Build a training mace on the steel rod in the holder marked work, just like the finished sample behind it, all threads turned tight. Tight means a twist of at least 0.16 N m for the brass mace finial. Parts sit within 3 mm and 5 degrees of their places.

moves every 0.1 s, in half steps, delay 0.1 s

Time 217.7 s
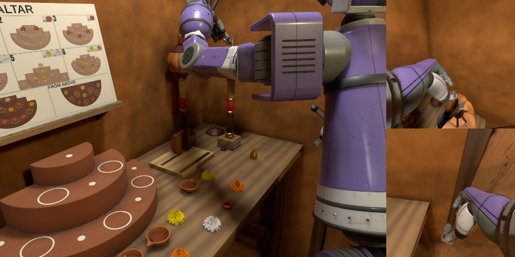C522 R629624510474591531577500563030t516516607i516578608m506543574r490540566e693568458 L538526556565576500513489401009t515470624i515436625m506457572r490460566e506534473

L500514497
L503514491
L503512491
L504510493
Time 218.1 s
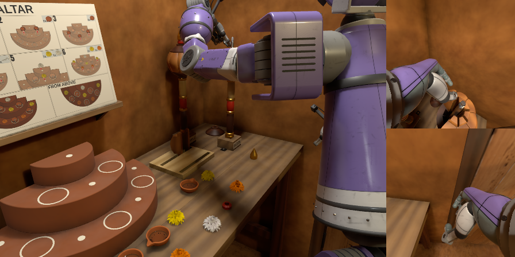C522 R629624510474591531577500564030t516516607i516578608m506543574r490540566e693568458 L538529555565576500513489401009t516470624i515436625m506457574r490460566e505536472

L501510496
hold
Lt496500500
hold
L499502501t495504500i500496500
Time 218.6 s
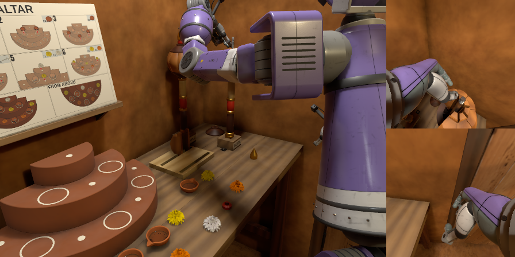C522 R629624510474591531577500564030t516516607i516578608m506543574r490540566e693568458 L538530554565576500513489401009t518470624i515436625m506456574r490460566e505538471

L487488499t494505500
L473470494t494505500
L454454479500496500500t498503500
L443454458503492500500t502500500
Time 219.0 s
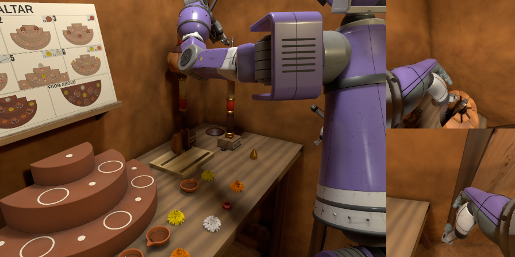C522 R629624510474591531577500564030t516516607i516578608m506543574r490540566e693568458 L533524552565576501514489402016t512475624i515432625m506456574r490460566e503534471

L444478431503484500500
L452508411503478500500e430550429
L456524401504476501500
L457530397504476501500
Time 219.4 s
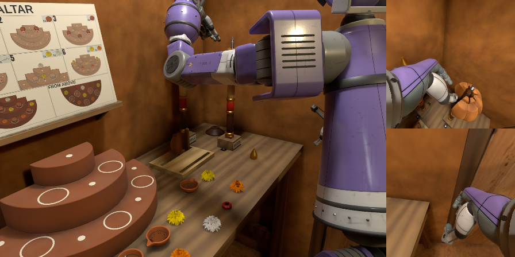C522 R629624510474591531577500564030t516516607i516578608m506543574r490540566e693568458 L523523539564576511526491404015t515475624i515432625m506456574r490460566e493539462

L457534400503476500500
L454540402503474500500
L455544408503474500500
L455550408501474501500e468536377
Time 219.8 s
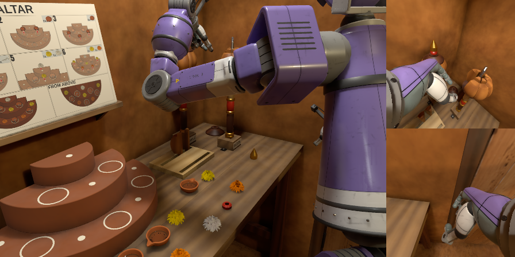C522 R629624510474591531577500564030t516516607i516578608m506543574r490540566e693568459 L513530519560576526544495410015t515474624i515432625m506456574r490460566e480549440

L455556414501474501500e488546387
L454562424500474503500e510562408
L451574432500474503500
L449582441500474503500
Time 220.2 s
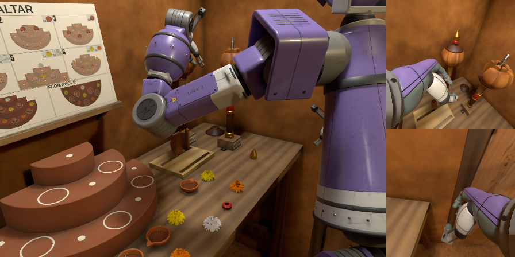C522 R629624510474591531577500564030t516516607i516578608m506543574r490540566e693568458 L503542502553576538561498421015t515474624i515432625m506456574r490460566e477559417

L449588455500476503500
L451596470499476501500
L454602490499478501500
L462602508499482501500
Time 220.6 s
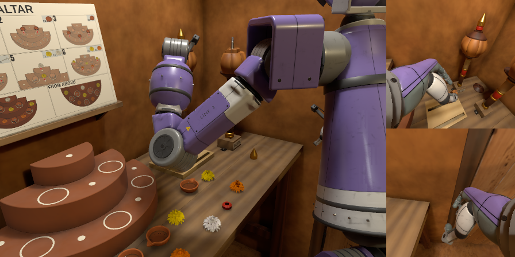C522 R629624510474591531577500564030t516516607i516578608m506543574r490540566e693568458 L491563494544576548575499434015t515474624i515432625m506456574r490460566e491580400

L467602527499486501500
L473598541500490500500
L479594554500492500500
L485588563501494501500
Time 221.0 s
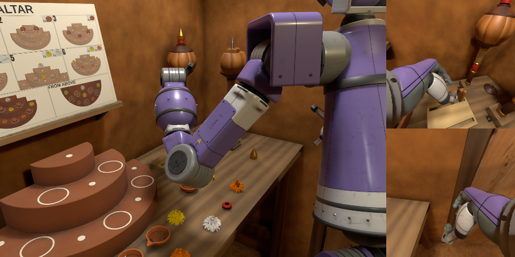C522 R629624510474591531577500564030t516516607i516578608m506543574r490540566e693568459 L486582500540576551579499439015t515474624i515432625m506456574r490460566e497585398

L489588567
L491584560
L496574540
L499558518
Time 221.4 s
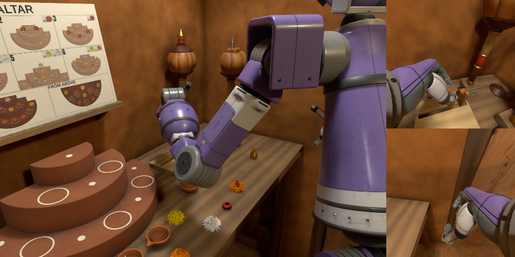C522 R629624510474591531577500563030t516516607i516578608m506543574r490540566e693568459 L484601514539576552580500440015t515474624i515432625m506456574r490460566e503590405

L500534506
hold
hold
hold
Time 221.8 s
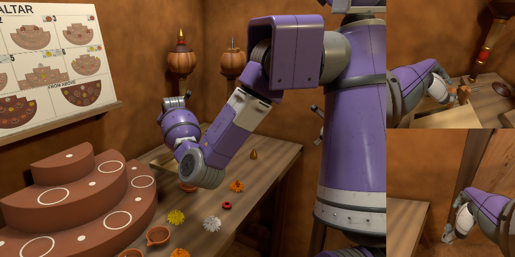C522 R629624510474591531577500564030t516516607i516578608m506543574r490540566e693568459 L484605514539576552580500441015t515474624i515432625m506456574r490460566e504591405

hold
L504516504499498501500t501499500
L507532510t501494499i500504499m500500499
L509538511t500498500i499501500m500501500
L507532510t500497500i500501500m500501500
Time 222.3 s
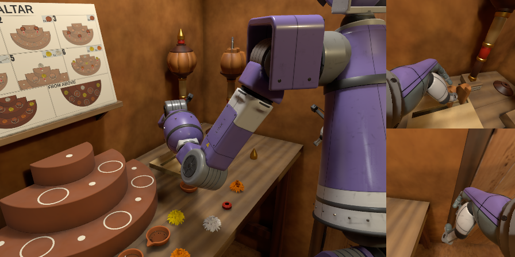C522 R629624510474591531577500563030t516516607i516578608m506543574r490540566e693568459 L485609516538577552581500441012t515472624i516434625m506456574r490460566e506592405

L504520504t500493498i501507498m500500498r500499498
Lt500499500i500501500m500499500r500500501
Lt500495499i500504499m500499499r500500499
Lt500505501i499496501m500500502r500500501
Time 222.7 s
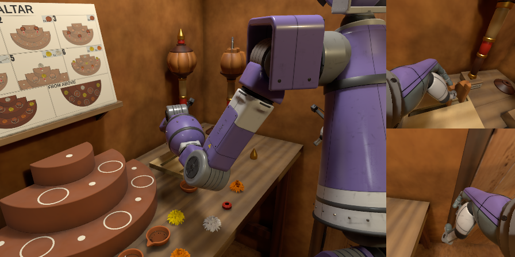C522 R629624510474591531577500564030t516516607i516578608m506543574r490540566e693568459 L485613516538577552581500441006t515468623i516437624m506456573r490460565e508593406

hold
Lt500499501i500500501
Li500502501
hold
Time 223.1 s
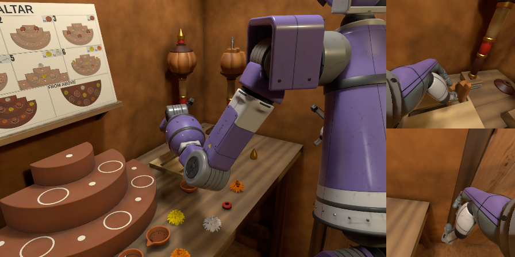C522 R629624510474591531577500564030t516516607i516578608m506543574r490540566e693568459 L485613516538577552581500441009t515469624i515435625m506457574r490460566e508593406

Lt500495500i500504500
Lt499500500i500506500
hold
Lt500502500i501506500
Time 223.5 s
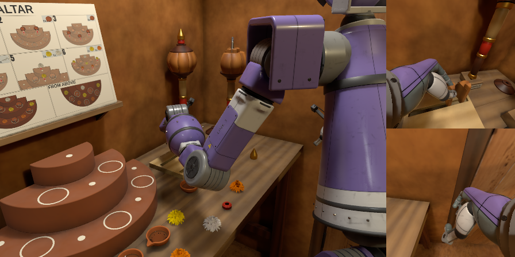C522 R629624510474591531577500564030t516516607i516578608m506543574r490540566e693568459 L485613516538577552581500441004t515467625i515439626m506457575r490459566e508593406

Lt501492498i501505498m500500499
Lt502485496i502510496m500500497r500500497
Lt501482495i502511495
Lt500490497i501508497m500500497r500500497
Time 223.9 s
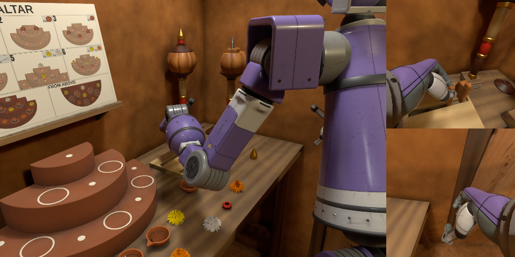C522 R629624510474591531577500564030t516516607i516578608m506543574r490540566e693568459 L485613516538577552581500441002t515466624i516441625m506457573r490459564e508593406

Lt500493498i501507498m500500497r500500497
Lt500494498m500500497
Lm500500497r500500497
Lm500500497r500499497
L500490500
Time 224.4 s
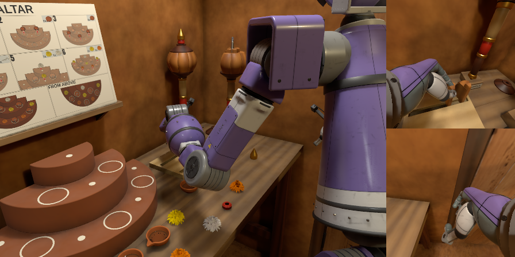C522 R629624510474591531577500564030t516516607i516578608m506543574r490540566e693568459 L485613516538577552581500441002t515466624i516441625m507456568r490459560e508593406

L500472500m500500497r500499498
L500448500
L500428500
L500416500t501491498i501509497m500499498r500499499
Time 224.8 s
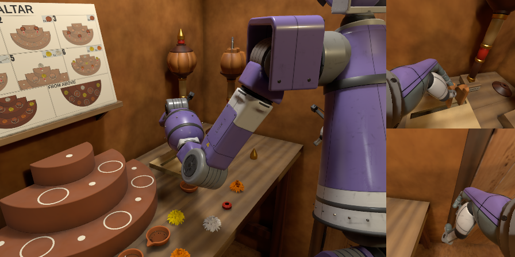C522 R629624510474591531577500564030t516516607i516578608m506543574r490540566e693568459 L485605516537577552581500442002t515466624i516441626m507456565r490458557e506592407

L501414499t501489497i501510496
L503408491t502488496i502512495
L502404480t501486495i502513495
L506404464t502485495i503515495m500500499
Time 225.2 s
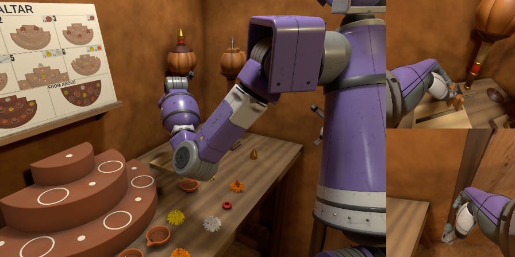C522 R629624510474591531577500564030t516516607i516578608m506543574r490540566e693568459 L486587515537577552581500442002t515465624i516441625m507455564r490457556e501589410

L508406447t502485495i503516494
L512408440
L512404443r500500499
L511396453500502497500
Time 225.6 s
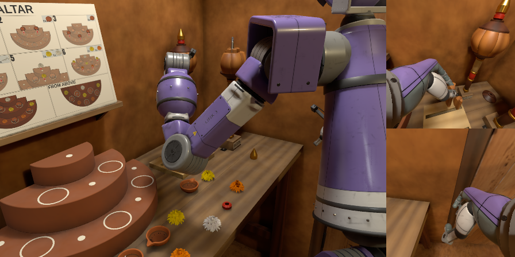C522 R629624510474591531577500564030t516516607i516578608m506543574r490540566e693568459 L488564503537577552581500442002t515465624i517441625m507455563r490457556e492582410

L512392470
L511386494500502497500
L511388518500502494500e429394538
L513396539501500493500e436382536
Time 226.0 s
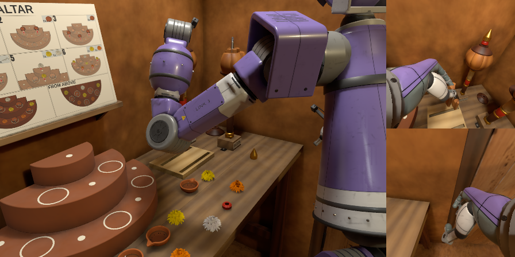C522 R629624510474591531577500563030t516516607i516578608m506543574r490540566e693568459 L490544500539576552581499441002t515465624i517441625m507455563r490457555e484572416

L519404556503500494500e455388548
L528414570503500494500e480410569
L538424579503500494500e504430592
L547432582503500494500e526452607
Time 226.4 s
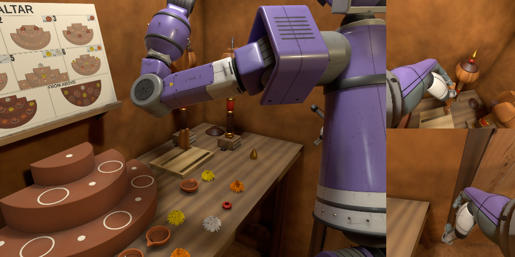C522 R629624510474591531577500563030t516516607i516578608m506543574r490540566e693568459 L495525512542574552581496441002t515465624i517441625m507455563r490457555e475549427

L552438585
L557442589504500496500
L560446589504500496500
L561450587
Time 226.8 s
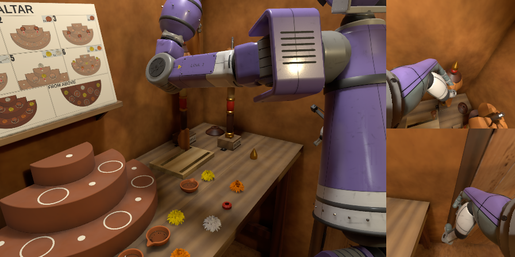C522 R629624510474591531577500563030t516516607i516578608m506543574r490540566e693568459 L507510532545572553581493441002t515465624i517441625m507455563r490457555e485537454

L562454588503500497500
L557468583504500496500
L543486574
L525512561503500497500
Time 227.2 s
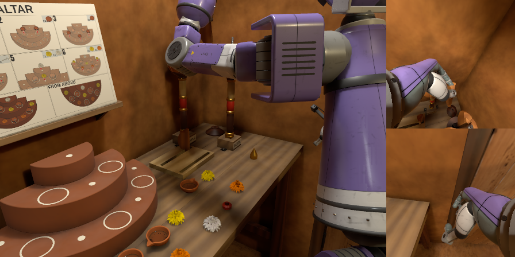C522 R629624510474591531577500563030t516516607i516578608m506543574r490540566e693568459 L518503547546571553580492441002t515465624i517441625m507455563r490457555e495530465

L506542549503500494500
L489568539503500494500
L474582525503500494500
L476580511e478554471
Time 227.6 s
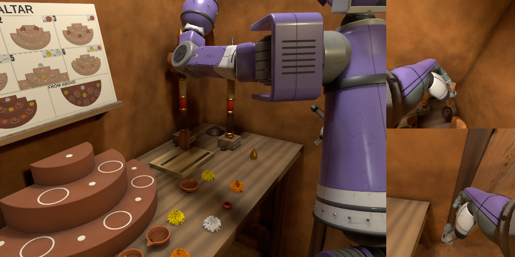C522 R629624510474591531577500563030t516516607i516578608m506543574r490540566e693568458 L518513556549569554580490441002t515465624i517441625m507455563r490457555e499533468

L491566497503498497500
L511546485t503484495i502515494
L525530479
L523516481
